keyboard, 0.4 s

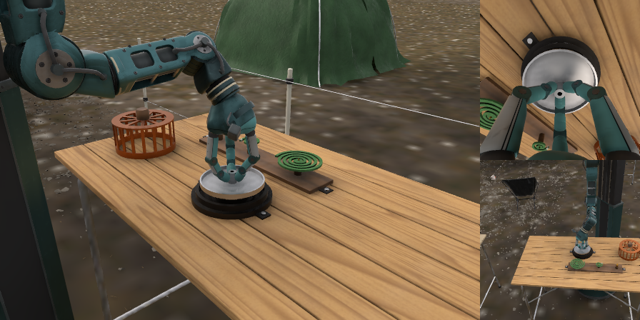R -17 354 719, 1 100 0, -91 1 42, 12, tips 0 -14 152, 12 7 152, -12 7 152. Base. Camera 411, 0 41 91, 100 0 0

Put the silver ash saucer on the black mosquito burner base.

> a1 f2 x12 index 1 -1 0 middle 0 -1 0
